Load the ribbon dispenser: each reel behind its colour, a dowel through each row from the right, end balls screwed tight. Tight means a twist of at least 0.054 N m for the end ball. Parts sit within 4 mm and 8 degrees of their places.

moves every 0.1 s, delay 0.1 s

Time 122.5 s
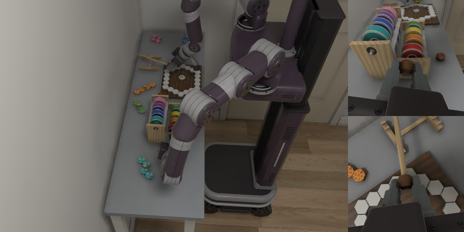C549 R494767562447582522538499593024e519652549 L494758444498535594596526492024e517676408

R508500500502472502500
R508500500503471502500
R508501501503471502500
R507501501504471503500
R507501501504471504500
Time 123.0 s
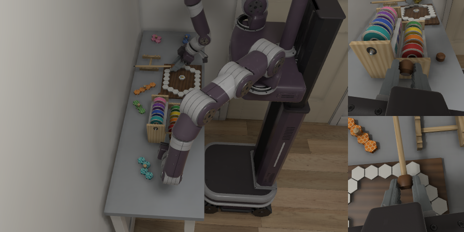C549 R499768561440580496487495599024e521654567 L494758444498535594596526492024e517676408

R507500501505471504500
R507500502505472504500
R507501502505472505500
R507501502505472505500
R508501502505472505500
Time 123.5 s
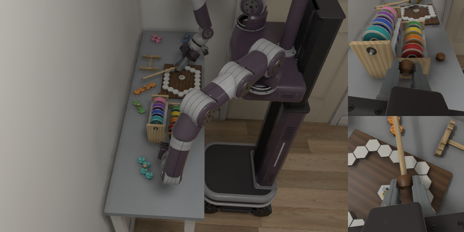C549 R503768560442576471440485579024e525657584 L494758444498535594596526492024e517676408

R508501501505471505500
R509501501505472505500
R509501501505472505500
R510501499505472505500
R509501497505473504500
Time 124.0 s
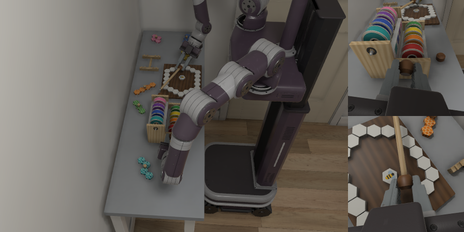C549 R507769561456575451412472538024e528657593 L494758444498535594596526492024e517676408

R508500490504477504500
R506500482503482503500
R503500480502490502500
R501500482
R501499489
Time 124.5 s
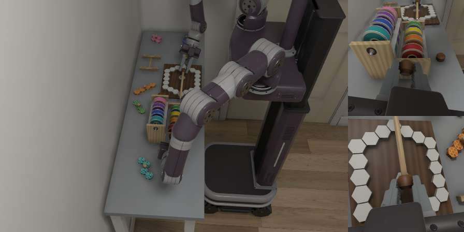C549 R510770554469577444406466506024e524657588 L494758444498535594596526492024e517676408

hold
hold
hold
hold
hold
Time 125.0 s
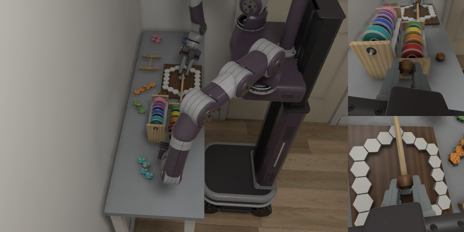C549 R510770552468576444406466506024e524657587 L494758444498535594596526492024e517676408

R500500500
hold
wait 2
R495498496500499500500 L501499500500499501500
R490498491499498500500 L501500499
R488498488
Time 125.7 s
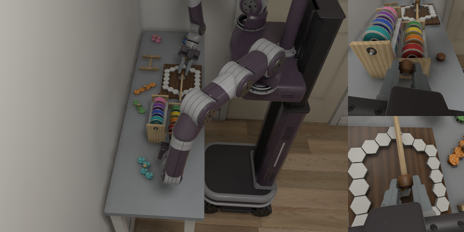C549 R507770550469576443406466505024e522656584 L494758444497535594596526493024e517676407

R491498487500499500500
R495498488
R499499491
R501499495
hold
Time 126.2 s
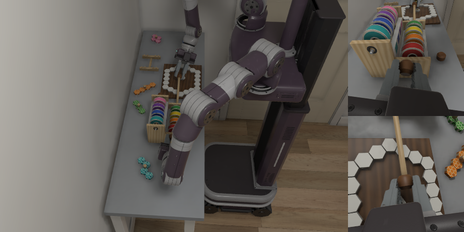C549 R504769544470577443406466504024e520656578 L494759444497535594596526493024e517677407

hold
hold
R500499499
R499499497
R499499494
R500499491
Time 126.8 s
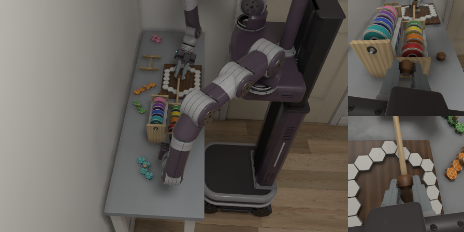C549 R504769543470577443406466504024e520656577 L494759444497535594596526493024e517677407

R500499486
R500500481
R500500473
R500499467
R499499464
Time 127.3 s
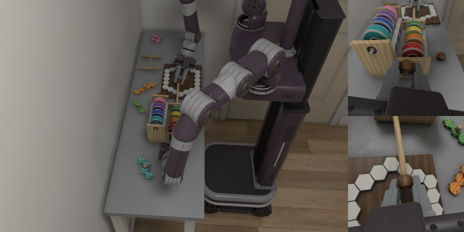C549 R503769531470577443406466504024e518656564 L494759444497535594596526493024e517677407

R499499465
R500499470
R500498477
R500498488
hold
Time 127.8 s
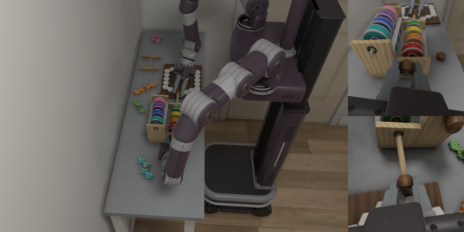C549 R502769517470577443406466504024e518656550 L494759444497534594596526493024e517677407

hold
hold
R500499492
R499500482
R500500476
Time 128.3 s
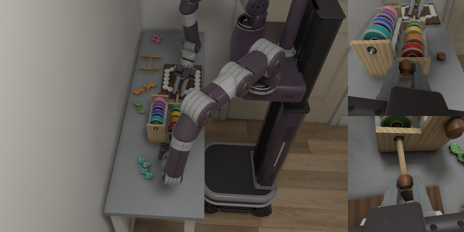C549 R502769513470577443406466504024e519656546 L494759444497535594596526493024e517677407

R500499475500501500500
R500499479
R500499485
R501499493
L501499501
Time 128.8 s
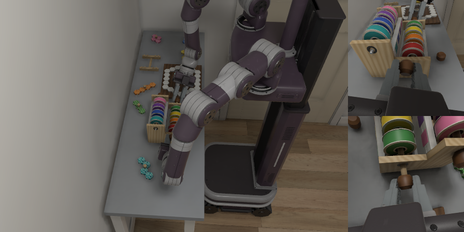C549 R502770503470577444406466505024e521656536 L494759444497535594596526493024e517677407

hold
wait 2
R500499500
R499500498
R500500496
R500499494
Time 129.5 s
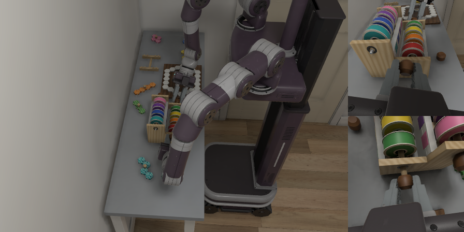C549 R501770502470577444406466505024e521656536 L494759444497535594596526493024e517677407

R500499493
R500499493
R500499495
hold
hold
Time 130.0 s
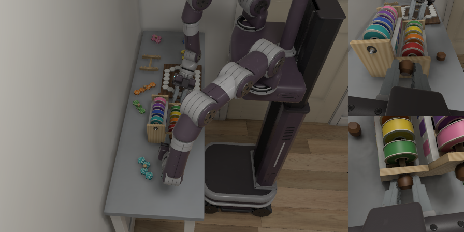C549 R501770499470577444406467505024e522656533 L494759444497535594596526493024e517677407

hold
R501499501500500500516 L503506499494498500500
R501499501499499501500 L504513498488497501500
R502497503498498505500 L505517498485496501500
R503494504495497511500 L505518499484496501500
R504492506492495517500 L504513503488497501500
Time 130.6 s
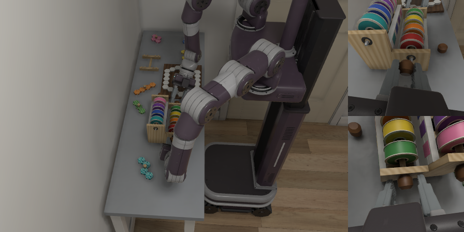C549 R501769500467574441408462504040e522658535 L496765443492549587596526494024e518671407

R504493506491493522500 L503507507493499501500
R503496505490492525500 L502502506
R501499503490492524500 L501500503499500500500
R502500502491494520500
R502500502493495515500
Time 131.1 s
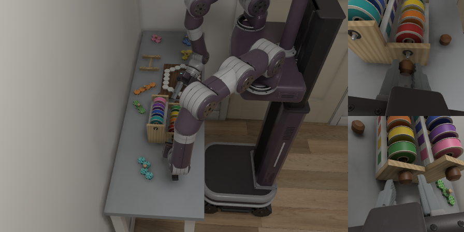C549 R502767501452547426428430502040e522673543 L496768444490557582596526493024e517670408

R502500501496497508500
R501500501498499503500
hold
R501499501
R501499500
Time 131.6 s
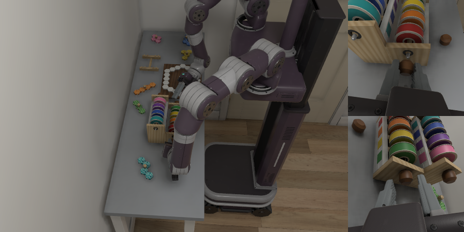C549 R502767501451538422436423504040e522677545 L496768444490556582596526493024e517670408

R499500497500501500500
R497501494
R497502493
R498502495
L501499503
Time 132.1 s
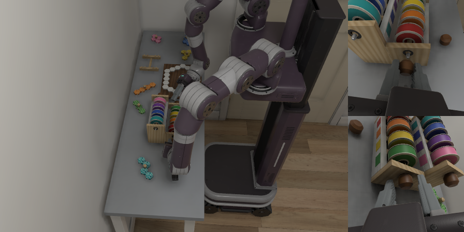C549 R501768498450538422436424504040e522678542 L496768444490556582596526493024e517670408

R501499501500500500479 L502498506499500499500
L502498507
R501499501 L501499507
L501499507
R501499500500500499500 L501499506500500501500
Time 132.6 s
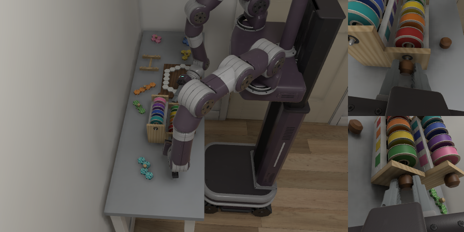C549 R501768498450538422436424504024e522678542 L497768447491557581596525493024e515669410

R501500501499500491500 L501499504501500506500
R501500500498500482500 L501499503501500512500
R501500499498500471500 L500499503502499519500
R502500499497500463500 L500498503502499523500
R503500498496500459500 L500498503502500525500
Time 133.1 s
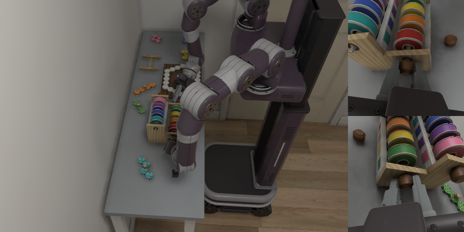C549 R501769499467552421412454506024e518670544 L496767448477552582587548494024e518670407

R503500499497500458500 L500499504502500526500
R502499499497500458500 L500498504503500526500
R502499499497500459500 L500498504503499525500
R502499498496500459500 L500498504502499525500
R503499498496500458500 L501498504502500526500
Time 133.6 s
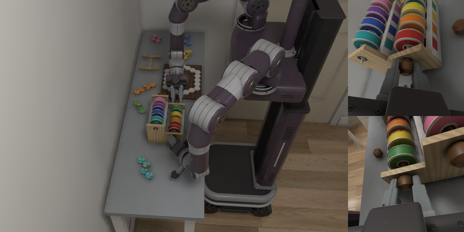C549 R502769499510557419404526507024e509668548 L495767448457534583557582496024e524679402

R503498499496500458500 L501498504502500526500
R503498499497500460500 L501498505503500525500
R503498499498501466500 L501498504502500521500
R502499499498501474500 L502498504502500516500
R502499499498501486500 L502498503501500510500
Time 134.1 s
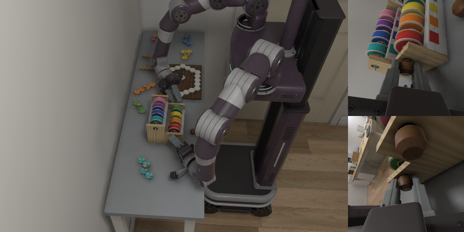C549 R503768499541537417439579505024e505683550 L495767448448513584521598498024e529692400

R501499499499501495500
R501499499 L501499503
hold
R501499499500500500514 L501499503500501500515
R501499499500500500509 L501499503500501500509
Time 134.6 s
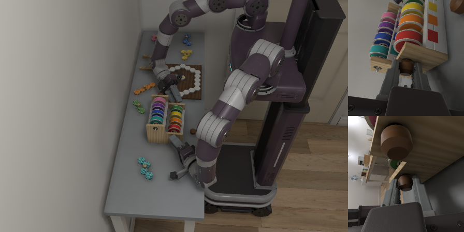C549 R503768499542535416443582505025e505685550 L495767448447511584517598499024e529693401

hold
hold
R501499501500500501500 L501499501500500498500
R500500501500500509500 L501499500499500488500
R500500500501500519500 L501500500498500477500
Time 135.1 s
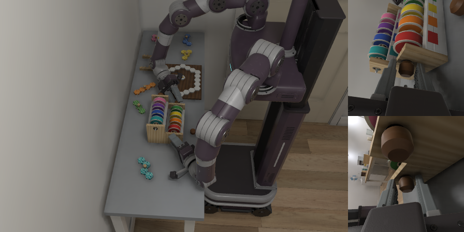C549 R503768498539538416436576505033e505684549 L495767448449517584529596498033e528691401

R500500500502501529500 L502501500497500464500
R499500501503501536500 L503501500497500454500
R499500502503500540500 L503501499496501449500
R499500502504499540500 L503501499496501448500
R499500502504500540500 L503500499496501448500
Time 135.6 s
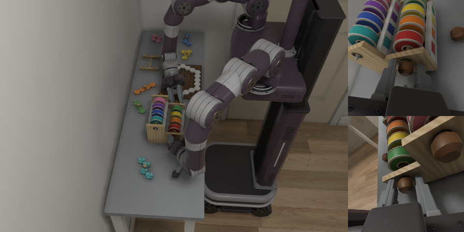C549 R502769498510556418404527507033e509668548 L496768448476550583587550495033e519671406

R499499502504500540500 L503500499496501448500
R499499502504500540500 L503500499495501448500
R498499501503500541500 L503499499495502448500
R499499501503500541500 L504499499496502448500
R499498502503500540500 L504498499496501449500
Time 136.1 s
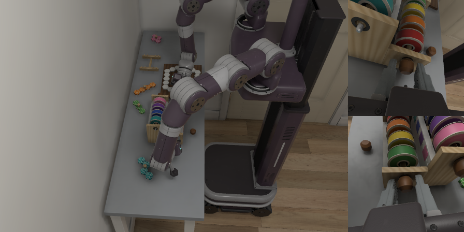C549 R501769498469553421410456506033e517669544 L497767447529554579591459494033e509677418

R499498501503500534500 L504498499497500457500
R499498501502500526486 L504499500498500467486
R500498500500500514500 L503499501499501482500
hold
hold
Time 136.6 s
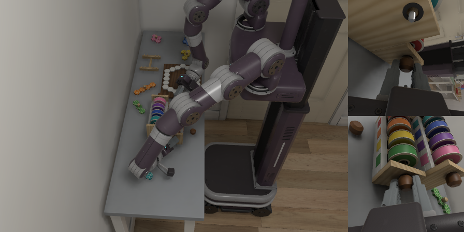C549 R501768499451540423433426504024e521677542 L498767447552537577561421496023e509696424

R500499501499500499500 L502499502501500502500
R501499500499500492500 L502500502501500512500
R501500500498501482500 L501500502502500524500
R502500499497500471500 L501500502503500536500
R502500499497500463500 L500500502504500546500
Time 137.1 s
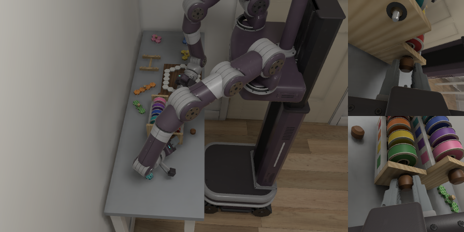C549 R501769499462549421417444506024e519672544 L497767447538549579583444495024e508682420

R502499499497500460500 L499500502504500551500
R502499499497500460500 L499499502503500551500
R502499499497500459500 L499498502503500551500
R502499499497500459500 L499498503503500552500
R502499499497501460500 L499498503504500552500
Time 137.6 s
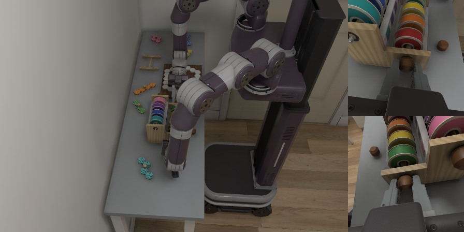C549 R502769499503558419401514506024e510667547 L496767447486556582594534493023e517669409

R502498499497501460500 L499497503504500552500
R503498498497500459500 L498497503504500552500
R502498499497500460500 L499497503504500551500
R502498499497501467500 L500497503504499543500
R502498499497501475514 L501497503504499533514
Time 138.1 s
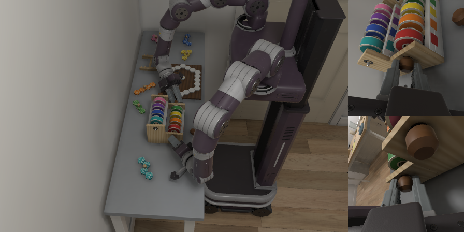C549 R503768499539539417436577505024e505680549 L495767447449518584529596497023e529687401

R502498499498501486509 L501498503503500519509
hold
hold
R501500501500500501500 L501499501500500499500
R501500501500500509500 L501499501499500489500
